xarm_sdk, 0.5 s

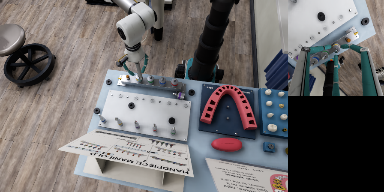R 425 -344 78, 0 0 -100, -88 -48 0, 39, tips 0 -26 200, 23 13 199, -23 13 199. Base. Camera 905 -147 868, -42 -17 -89, -22 97 -8
arm.set_servo_cartesian([424.5, -344.2, 77.5, 179.9, -0.2, -61.1])
arm.set_gripper_position(191)
arm.move_thumb(0.0, -26.0, 199.5)
arm.move_index(22.5, 13.1, 199.2)
arm.move_middle(-22.7, 12.9, 199.4)
base.move(0.0, 0.0, 0.0)

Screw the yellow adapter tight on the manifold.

arm.set_servo_cartesian([424.4, -343.8, 59.1, 179.9, -0.1, -61.7])
arm.set_gripper_position(177)
arm.move_thumb(0.0, -23.0, 199.5)
arm.move_index(20.5, 12.1, 199.2)
arm.move_middle(-20.7, 11.9, 199.4)
base.move(0.0, 0.1, 0.0)
